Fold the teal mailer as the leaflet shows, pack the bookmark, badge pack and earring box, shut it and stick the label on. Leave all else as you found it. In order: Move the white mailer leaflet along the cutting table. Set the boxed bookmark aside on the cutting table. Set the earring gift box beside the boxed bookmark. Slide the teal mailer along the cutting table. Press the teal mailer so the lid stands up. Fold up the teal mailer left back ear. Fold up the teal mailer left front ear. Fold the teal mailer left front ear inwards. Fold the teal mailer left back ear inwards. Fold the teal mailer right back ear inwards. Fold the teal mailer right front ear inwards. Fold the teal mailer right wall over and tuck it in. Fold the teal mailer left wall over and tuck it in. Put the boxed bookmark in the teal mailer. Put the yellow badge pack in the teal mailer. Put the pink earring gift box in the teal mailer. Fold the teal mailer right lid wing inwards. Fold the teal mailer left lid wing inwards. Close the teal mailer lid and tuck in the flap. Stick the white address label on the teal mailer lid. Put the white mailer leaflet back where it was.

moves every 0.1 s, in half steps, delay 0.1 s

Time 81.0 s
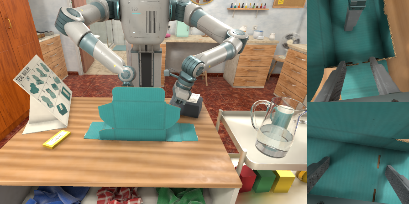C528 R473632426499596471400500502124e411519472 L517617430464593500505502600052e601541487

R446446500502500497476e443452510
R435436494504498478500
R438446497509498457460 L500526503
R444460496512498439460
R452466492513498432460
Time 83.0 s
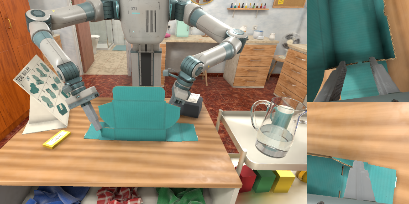C528 R445621418540587472410543504000e368522491 L516617430465594500505502600051e601540487

R566528551505498541500e578486451
R576528539507496535500e594500447
R583526522505496526500
R582524503504498518500
R581516485
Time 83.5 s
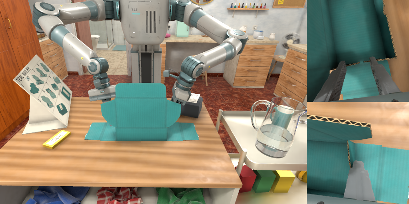C528 R458624427518595475402520504000e382514481 L517618430465594500504502600052e601541487

R571500468
R560500452
R544500453
R525502469
R500496500
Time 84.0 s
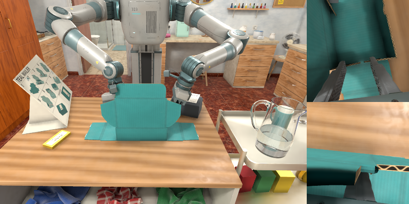C528 R471625419515596476401517504000e398517475 L517618429465594499504502600053e602541487

R475486534e468478509
R455472551
R447462548
R455454534
R471446519
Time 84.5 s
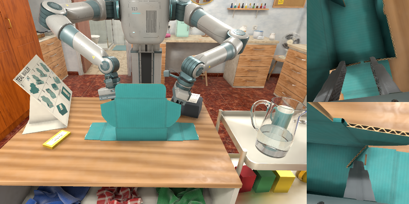C528 R466621425516596475402517504000e392513477 L517618429465594499504502600053e602540487

R479450529503500500500
R472468561508498499500e461468519
R460492595513498499500 Le489508494
R453506614517496500500
R451514620517498500500
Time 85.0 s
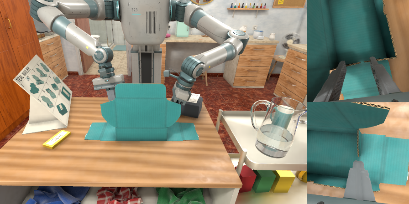C528 R459613437516596479402517504000e382506481 L517618429465594499504502600053e602541487

R450522622517498500500
R457538602516498499500
R467564565511498498500
R479570532508498499500
R489550512
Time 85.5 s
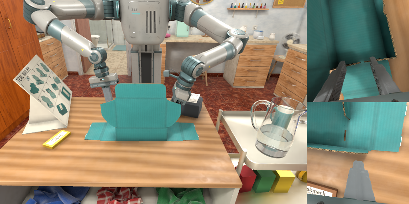C528 R449621458517598489402517504000e370508488 L517618429465594499505502600053e602540487

hold
hold
hold
R495498466500496500500e514494491 L500520503498496499503
R490496433500494500500e519490487 L502520501494492498505
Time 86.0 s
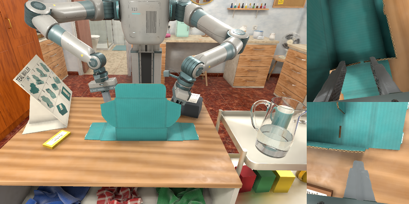C528 R448625458517598491402517504000e370513488 L517618429465594499504502600053e602540487

R498496412500494500500e533494479 L502520501494492498500
R514496413e541502475 L502522501494494498500
R536498427e557510467 L503520502
R553496438
R569498454
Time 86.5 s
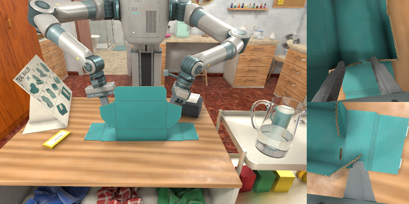C528 R451625442517598492402518501000e376512484 L516618428464593492500508600057e604540488

R577498470
R580500492
R579500514e558504476
R573502536e553498479
R561502552e538498486
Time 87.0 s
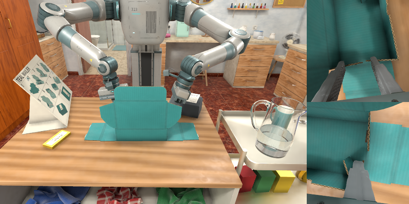C528 R466625439517598492401517501000e390514478 L516618428464593492500508600057e604540488

R541500542
R516500522500500500500
R486492485
R464482458
R446468452
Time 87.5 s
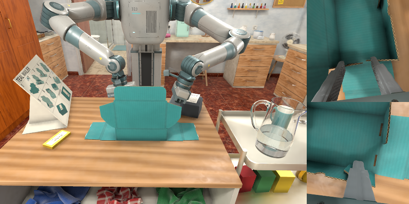C528 R472624443517598491401517501000e394513476 L516618428464593492500508600057e604540488

R444458461
R458448479
R471446489e477464511 Le491508496
R450470493502500504500
R414500491504500508500
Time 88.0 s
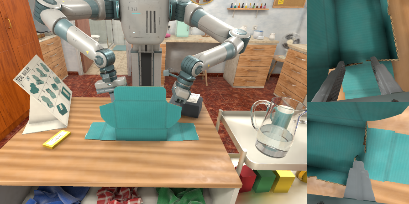C528 R463615437517598491401517501000e387508479 L516618428464593492500508600057e604540488

R381528489508500513500
R371540487508500516500e460518520
R369546485509500519500e473518513
R373548486509498519500e479524512
R379558488508498516500e483534510
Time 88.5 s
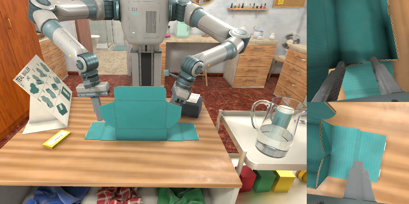C528 R438621434507600496400507501000e379509483 L516618428464593492500508600057e604540488

R394566489507500515500
R428564494e491550508
R462550497501500506500e495554506
R488530499
hold
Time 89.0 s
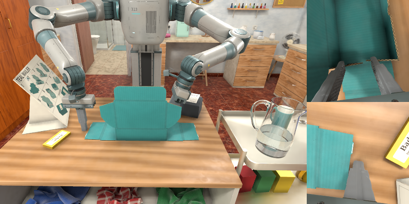C528 R421633432500600500400500501000e375517485 L516618428464593492500508600057e604540488

hold
hold
R514502501
R526502502500502500500
R532500501
R526500502
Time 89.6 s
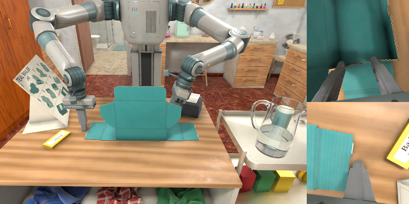C528 R422634432499600500400499501000e376520485 L516618428464593492500508600057e604540488

hold
hold
R512498501499500494500
R512498501499500492500
R512496501499500484500
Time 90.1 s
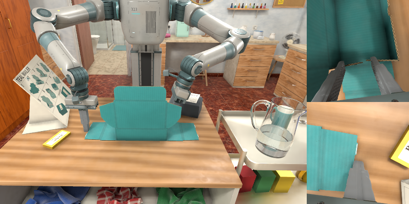C528 R424634432499600500400499502000e377520485 L516618428465593492500508600057e604540488

R512494501500500480500
R512492501499500477500
R510488500499500477500
R510484500499500477500
R508482499498500479500
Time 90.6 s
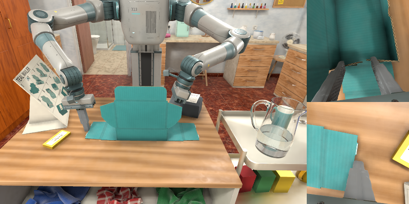C528 R425633432511599500401511502000e371522488 L516618428464593492500508600057e604540488

R511476498499500484500
R516470499
R521462498
R527460500
R534460501e510476490
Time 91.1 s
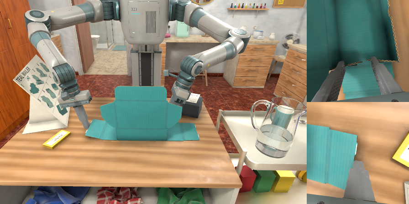C528 R425629432520598500402520502000e366521491 L516618428465593492500508600057e604540488

R540462500
R546464499
R550470500 L502520507
R554476500
R554484500
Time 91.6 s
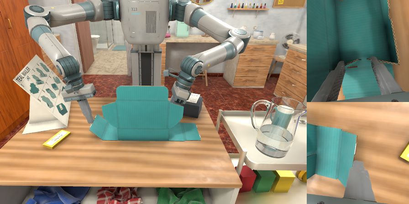C528 R432621432520598500402520502000e368517489 L516618428465593492500508600057e604540488

R540504502498500499500
R519520504496500499510
R498524506494500498509
R485518507494502498517
R479508505494502498500
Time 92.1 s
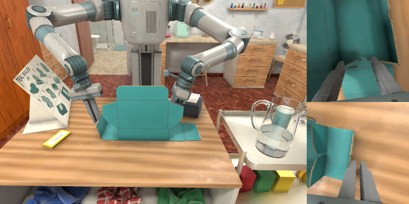C528 R438622432520598498402520501008e371517488 L516618428464593492500508600057e604540488

R482502504494502501522e484494511
R494488505493502500500e486486509
R510474507490502497506e487478508
R528460506488502493500
R540458507486502489508
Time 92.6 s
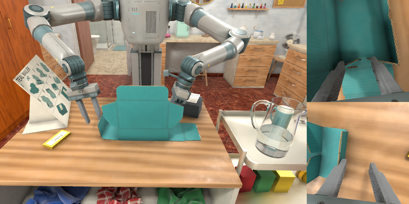C528 R435621433521597492402521502050e367516491 L516618428464593492500508600057e604540488

R551460505484504488500
R555466506486504489500
R544476505489502492500
hold
hold
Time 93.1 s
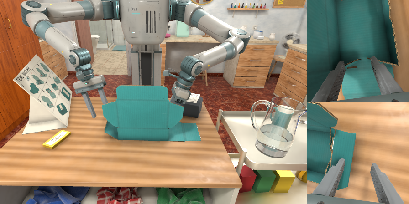C528 R443614434527595483404527502058e365512492 L516618428464593492500509600057e604540488

R504498501501500498500
hold
hold
hold
R525498506497504498500
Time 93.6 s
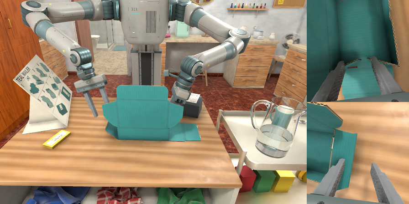C528 R445613434529594481404529501058e364512492 L516618428464593492500509600057e604540488

R550496510493506492503
R571498512490506490500e522508484
R576500511491506488503e526514482
R577506510491506488500
R577514507489506487503
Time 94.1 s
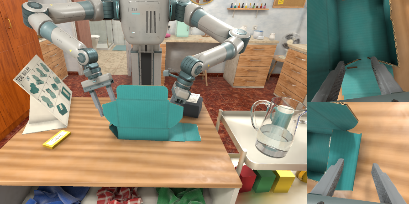C528 R454613436532592476406534503062e367513490 L516618428464593492500509600057e604540488

R574524505486506489500
R565532503482506491497
R545534503481506506500
R525534506481506519497
R511534506483506530500
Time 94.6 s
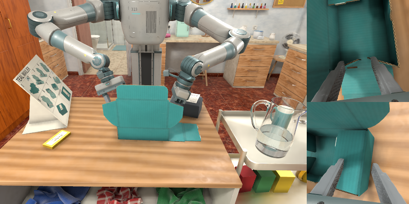C528 R468617437536586465408540504062e372524488 L516618428464593492500509600057e604540488

R502538507484506535497
R495538506483504540500e573518465
R492538507485504541497
R489528504486502539500
R485522504487502535497
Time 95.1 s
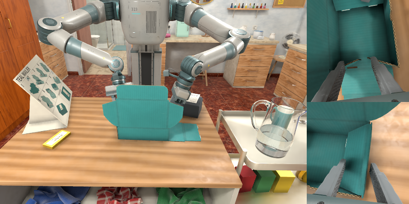C528 R469625438514587453402517504053e384529482 L516618428464593492500509600057e604540488

R480514503490502530500
R478510503492502524497
R483504503
R489502502500500507497
R496500502
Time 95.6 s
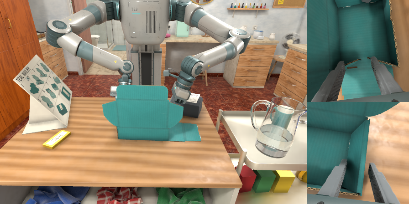C528 R466628438496585447400497504048e394532479 L516618428464593492500509600057e604540488

R499500502500500500497
hold
R497500500500500500497
hold
R496500502500500503497
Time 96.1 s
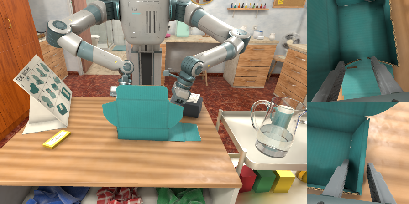C528 R466628438495585447400497504040e394532479 L516618428464593492500509600057e604540488

hold
R496500502500500503497
hold
R493500502500500500497
hold
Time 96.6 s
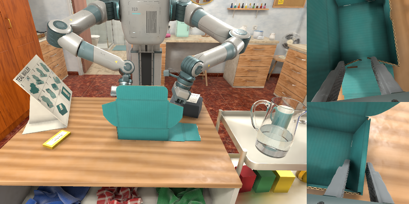C528 R466628438495585447400497504035e394532479 L516618428464593492500509600057e604540488

R493500502502500501497
hold
R493502502500502503497
hold
R492502501500502503497
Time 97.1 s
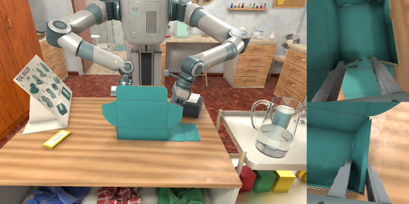C528 R466628438496585447400497504029e394532479 L516618428464593492500509600057e604540488

hold
R492502501502500501497
hold
hold
R492502501502500504497
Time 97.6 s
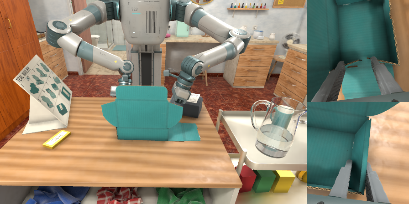C528 R466628438496584446400498504026e393532479 L516618428464593492500509600057e604540488

hold
R493506502
R493510502
hold
hold
R500500500500500500500
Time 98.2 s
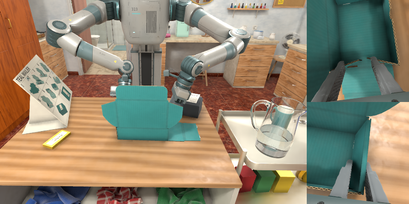C528 R466628438497584447400498503025e393532479 L516618428464593492500509600057e604540488

hold
hold
R497500500500500503497
R497500500500500503495
hold
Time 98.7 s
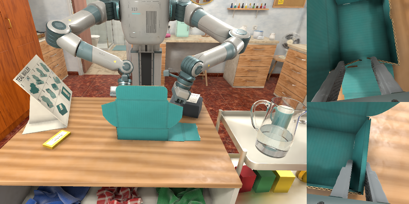C528 R466628438497584446400499503023e393532479 L516618428464593492500509600057e604540488

R497500500500500503495
hold
hold
R500500500
R500500500500500503495
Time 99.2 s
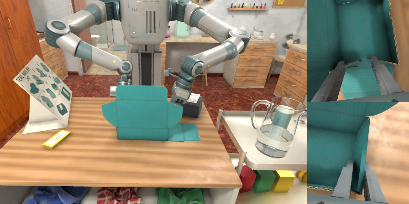C528 R466628438498584447400500503020e392532479 L516618428464593492500509600057e604540488

hold
hold
hold
R500502500499500504493
R499504502501500506500
